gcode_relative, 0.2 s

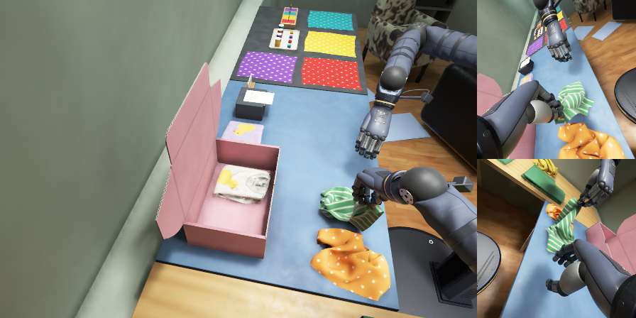R 403 -88 908, -1 0 -100, 25 97 0, 40, tips 15 19 125, 21 74 126, 4 75 126, -12 75 122, -28 77 109. L 449 170 975, 0 0 -100, -26 96 0, 0, tips 15 -39 126, 22 -53 126, 5 -51 127, -13 -47 122, -28 -49 110. Base. Camera 688 649 1588, 14 -66 -73, -98 -19 -1

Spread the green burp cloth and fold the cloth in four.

T1 G91 G1 X-2.6 Y8.6 Z-1.7 A0.0 B0.0 C0.7 S40.6
T2 G91 G1 X0.0 Y10.5 Z-17.2 A0.0 B0.0 C1.4 S0.0
